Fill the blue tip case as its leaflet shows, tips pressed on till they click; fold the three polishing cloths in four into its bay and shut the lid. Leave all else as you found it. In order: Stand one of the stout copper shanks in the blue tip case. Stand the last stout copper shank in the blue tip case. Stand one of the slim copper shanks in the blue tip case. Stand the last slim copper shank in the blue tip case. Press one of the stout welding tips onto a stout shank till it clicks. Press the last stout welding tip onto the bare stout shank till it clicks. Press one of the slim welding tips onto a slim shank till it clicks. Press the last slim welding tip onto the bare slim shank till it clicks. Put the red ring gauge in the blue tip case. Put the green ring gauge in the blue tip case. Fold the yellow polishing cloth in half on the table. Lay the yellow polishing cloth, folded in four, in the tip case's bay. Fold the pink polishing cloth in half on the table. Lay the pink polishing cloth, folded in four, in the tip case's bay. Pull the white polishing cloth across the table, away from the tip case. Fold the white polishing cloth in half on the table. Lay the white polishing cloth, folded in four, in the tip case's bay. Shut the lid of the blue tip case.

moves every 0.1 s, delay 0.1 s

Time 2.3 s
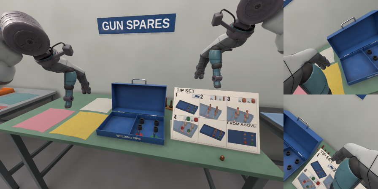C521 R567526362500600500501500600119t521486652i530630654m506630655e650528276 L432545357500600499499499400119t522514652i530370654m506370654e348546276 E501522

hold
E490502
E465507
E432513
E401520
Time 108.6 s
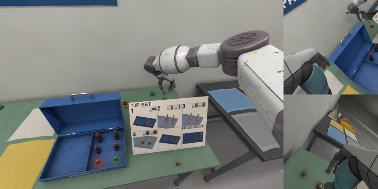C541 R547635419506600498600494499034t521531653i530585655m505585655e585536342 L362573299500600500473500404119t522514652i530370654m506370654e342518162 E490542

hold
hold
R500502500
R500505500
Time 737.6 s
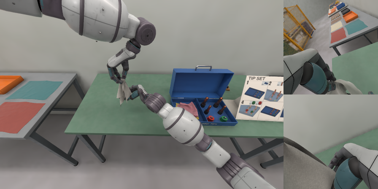C543 R475626383416550521524501597046t522525653i530591654m506592654e600635275 L471584368500600500596500529000t521453654i530438655m506440654e410492319 E500544

R501500500
hold
hold
hold
hold
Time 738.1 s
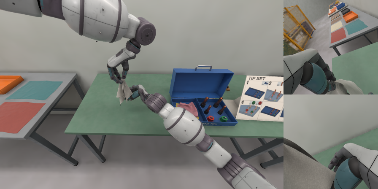C543 R476626383416550521524501597046t522525653i530591654m506592654e600634275 L471584368500600500596500529000t521453654i530438655m506440654e410492319 E500544

hold
hold
hold
hold
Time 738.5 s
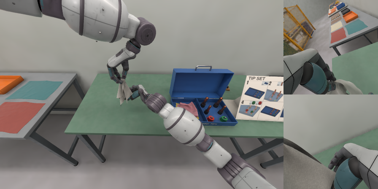C543 R476626383416550521524501597046t522525653i530591654m506592654e600634275 L471584368500600500596500529000t521453654i530438655m506440654e410492319 E500544

hold
hold
hold
R501500499
Rt500504500i500497500m500497500
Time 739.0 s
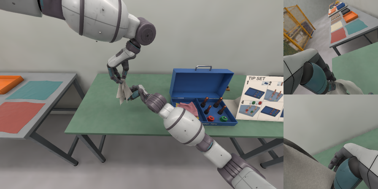C543 R476626383416550521524501597046t522525653i530591654m506592654e600634275 L471584368500600500596500529000t521453654i530438655m506440654e410492319 E500544

R501499499i500496500m500496500
R501499498t500504500i500496500
R502499498t500504500i500496500m500496500
Ri500496500m500496500
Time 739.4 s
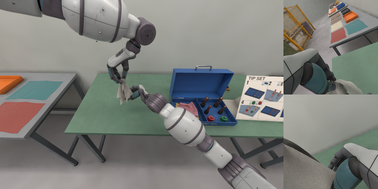C543 R476625382416550521524501597039t522529653i530588654m506588654e601634274 L471584368500600500596500529000t521453654i530438655m506440654e410492319 E500544

R501499499t500503500i500496500m500496500
Rt500503500i500496500m500496500
Rt499503500i500496500m500496500
Rt499504500i500496500m500496500
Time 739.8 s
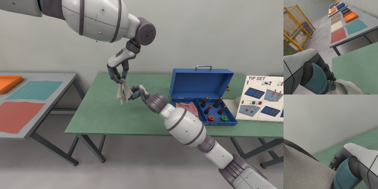C543 R477625382416550521524500597031t522532653i530583654m506583654e601634274 L471584368500600500596500529000t521453654i530438655m506440654e410492319 E500544

Rt500504500i500496500m500496500
Rt500504500i500496500m500496500
Rt500504500i500496500m500496500
Rt500504500i500496500m500496500
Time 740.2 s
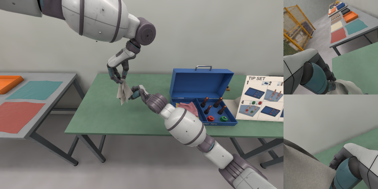C543 R477625382416550521524501597021t521537653i530578654m506578654e601634274 L471584368500600500596500529000t521453654i530438655m506440654e410492319 E500544

Rt500504500i500495500m500496500
Rt500504500i500495500m500496500
Rt500504500i500495500m500496500
Rt500504500i500495500m500496500
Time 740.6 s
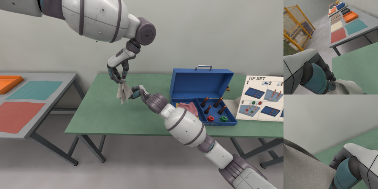C543 R477625382416550521524501597010t522542653i530571655m506573654e601634274 L471584368500600500596500529000t521453654i530438655m506440654e410492319 E500544

Rt500504500i500495500m500496500
Rt500504500i500495500m500496500
Rt500504500i500495500m500496500
Rt500504500i500494499m500496500
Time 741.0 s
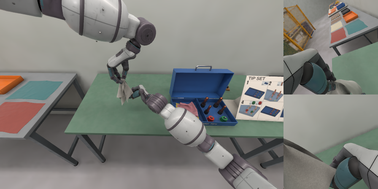C543 R477625382416550521524501597000t522546653i530566655m506568654e601634274 L471584368500600500596500529000t521453654i530438655m506440654e410492319 E500544

Rt500505500m500496500
Rt500506500m500495500
Rt500503499i500498499m500498500
Rt501512496i500490497m500497499
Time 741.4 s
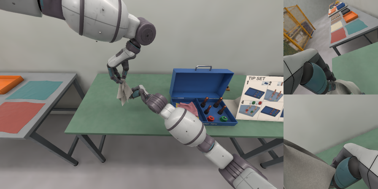C543 R477625382416550521524501597000t521547655i530565655m506563655e601634274 L471584368500600500596500529000t521453654i530438655m506440654e410492319 E500544

Rt502521492i499484494m500495497
Rt503528489i499480492m500493496
hold
Rt503526490
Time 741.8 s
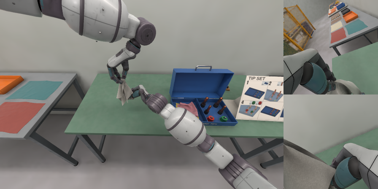C543 R477625382416550521524501597000t521549654i533564655m506562654e601634274 L471584368500600500596500529000t521453654i530438655m506440654e410492319 E500544

Ri491487495
hold
Ri492486494
Ri496484493
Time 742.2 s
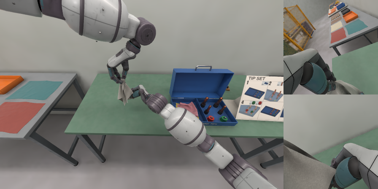C543 R477625382416550521524501597000t518551653i532561655m505563654e601634274 L471584368500600500596500529000t521453654i530438655m506440654e410492319 E500544

hold
hold
hold
hold
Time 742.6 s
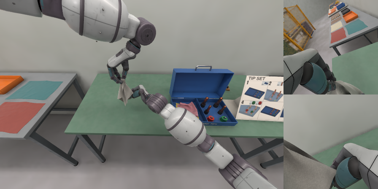C543 R477625382416550521524501597000t514551652i527563655m505566655e601634274 L471584368500600500596500529000t521453654i530438655m506440654e410492319 E500544

hold
hold
hold
hold
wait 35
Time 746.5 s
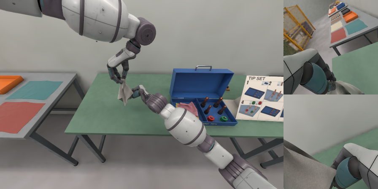C543 R477625382416550521524501597000t514551652i527563655m505566655e601634274 L471584368500600500596500529000t521453654i530438655m506440654e410492319 E500544

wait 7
R501500500 L500500501500502500500e503496499
R503501501500500499500 L500500501500504500500e504491497
R504500501500500498500 L501500501500505500500e504489496
R505499501500499498500 L501500502500506500500e504489496
R505500501500499498500 L500501502500508500500
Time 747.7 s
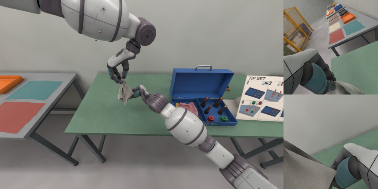C543 R478625382416551521524500597000t514551652i527563655m505566655e602634274 L471584368500600500597500525000t521453654i530438655m506440654e411489318 E500544

R506501502500499498500 L500501503500510500500
R507500502499498497500 L500501504500511500500
R509499502499498497500 L500502505500512500500
R510499502499498497500 L501502505501513500500
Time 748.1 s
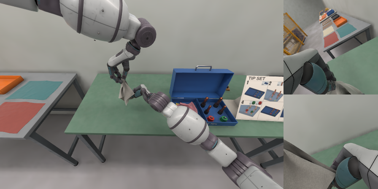C543 R480625382418554519522500598000t514551652i527563655m505566655e605631276 L471585369500600500599500511000t520453654i530438655m506440654e411487318 E500544

R510500502499498496500 L501503505501515500500e496497497
R511499503499498495500 L501502505500516500500e495498497
R511499503499497495500 L501503506500516500500e489506499
R512500504499497495500 L500504506501517500500
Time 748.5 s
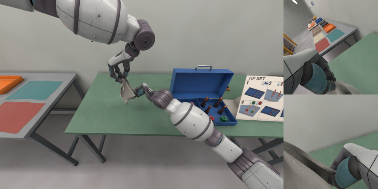C543 R485625383420558516520500598000t514551652i527564655m505566655e610627278 L471586372500600500599500490000t520453654i530438655m506440654e409487317 E500544

R512498505499497495500 L500504507501517499500
R512499503499497495500 L501504506500517500500
R512498503499497494500 L501504505500517500500
R512499502499497494500 L501504505501516500500
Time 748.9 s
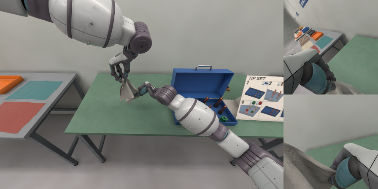C543 R490625385424564512516500599000t514551652i527564655m505566655e615621281 L472588374500600499594500465000t520453654i530438655m506440655e405489316 E500544

R511499503499498494500 L500504506501515499500
R511500503499498494500 L501505506501515499500e490499495
R511498503499497494500 L501506505500516500500
R512497502499497494500 L501506505500516500500
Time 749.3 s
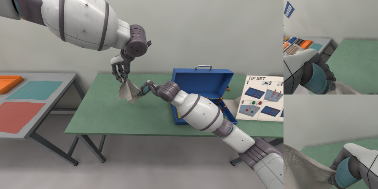C543 R495625386430570509512500599000t514551652i527564655m505567655e619615284 L472590377500600500583500445000t520453654i530439655m505439655e401490315 E500544

R513498502499497493500 L501507505501516500500
R512497503499496492500 L501508505501517499500
R512497503499496492500 L501509506500517499500
R513496503499497492500 L501510506500516500500e488504496
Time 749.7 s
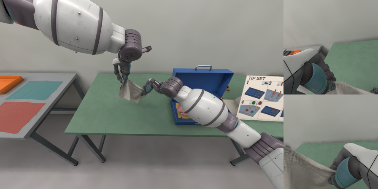C543 R500625386437577505507500600000t514551652i527564655m505567655e622609287 L472593379499600500567500426000t520453654i530439654m505439655e396492313 E500544

R513496502499497492500 L501510506501516500500e489504496
R512496502500497492500 L502510505501516499500e488506496
R512496502500497491500 L501511505501516499500
R511496502500497491500 L501511505500515499500
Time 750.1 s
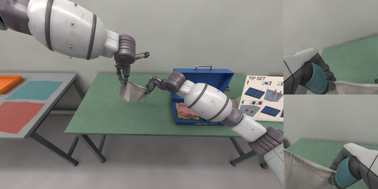C543 R507623387447585502503500600000t514551652i527564655m505567656e625602291 L473598382499600500545500411000t520453654i530439654m505439655e391495312 E500544

R511496502500496491500 L500511505500515499500
R510497501499496492500 L501511505500514500500e485516498
R509496502499497492500 L502511505501513500500
R508496502500498492500 L502510505501511499500
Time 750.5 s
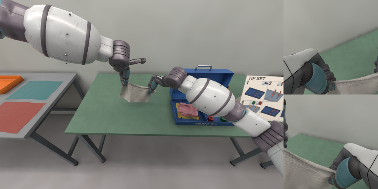C543 R511622388457590499498500600000t514551652i527564655m505567656e627598293 L474602383499600500527500404000t520453654i530439654m505439655e387499311 E500544

R508496502500498492500 L501510504500510499500
R507498501500497492500 L501509504500509499500
R506497501500497493500 L502510504500508499500
R506498501500498493500 L502511504500508500500
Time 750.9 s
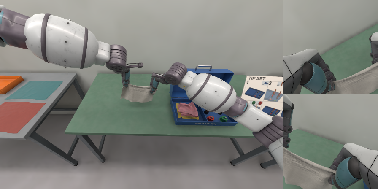C543 R515621389467595498494500600000t514551652i527564655m505567656e627593296 L474606385500600500512500401000t519453654i530439654m505439655e384503311 E500544

R506498501501498492500 L502511503501508500500e494514501
R505498501501498492500 L502511503501507499500e491519501
R504497501500498492500 L502511503500507499500e493519501
R504498501500498492500 L502512504500507500500e497513502
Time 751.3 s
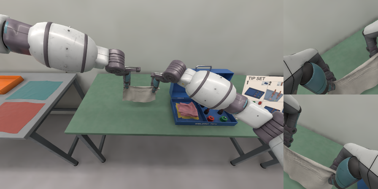C543 R518620389479598498491500600000t514551652i527564655m505567656e626590299 L476611387500600500500500400000t519453654i530439654m505439655e381511312 E500544

R505496502501498493500 L503510504500506500500e497509501
R505500501500498493500 L503511503500506500500e500507502
R504497501501498493500 L503508503500506499500
R503498500501498494500 L502508502500505499500
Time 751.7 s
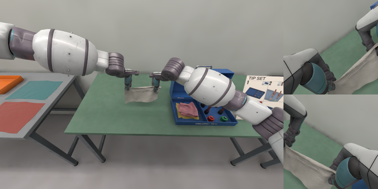C543 R521619389488599499489500599000t514551652i527564655m505567656e625587301 L477615388499600500491500400000t519453654i530439654m505439655e381513312 E500544

R503500500500498495500 L501508502500504500500
R502498501500499495500 L502505503501504500500
R502497501501499496500 L502504502501504500500
R501499500501499497500 L501503501500503500500
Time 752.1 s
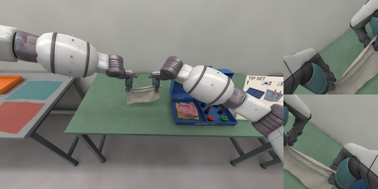C543 R522619390496600499486500599000t514551652i527564655m505567656e624585303 L478618389500600500485500401000t519453654i530439654m505439655e381515313 E500544

R501500499500499497500 L501502501
L501501501500501500500
hold
L500500500
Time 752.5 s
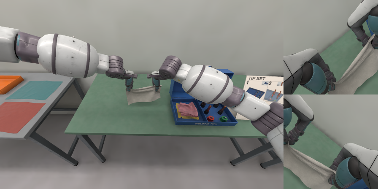C543 R522619390500600500485500599000t514551652i527564655m505567656e624584303 L478619390500600500482500402000t519453654i530439654m505439655e381516313 E500544

R500499500
hold
hold
hold
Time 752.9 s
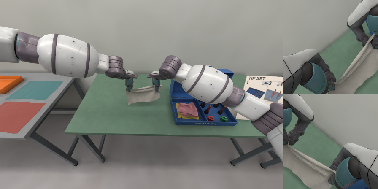C543 R522618390500600500485500599000t514551652i527564655m505567656e624584303 L478619390500600500481500402000t519453654i530439654m505439655e381516313 E500544

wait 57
R500502500 L500502500
R500504500500499500500 L500504499
R500508500 L500508499
R500511501 L500510499
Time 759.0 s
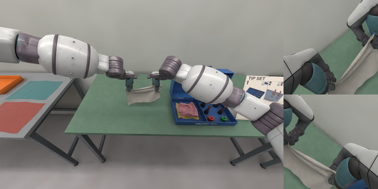C543 R522619390500600500484500599000t514551652i527564655m505567656e624585303 L478620390500600500481500402000t519453654i530439654m505439655e381516313 E500544

R500514500 L500513498
R500515500 L500513497500501499500e501507502
R500515500500499500500 L500513494
R499515500 L500511491500500500500
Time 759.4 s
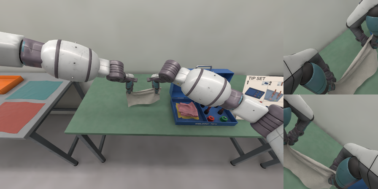C543 R522625390500600500484500599000t514551652i527564655m505567656e624587302 L478625388500600500481500402000t519453654i530439654m505439655e381520314 E500544

R499514499501499500500 L500508488
R499515497 L500507487500499500500
R500513495500499500500 L499507486
R500511493 L500507485e497502498
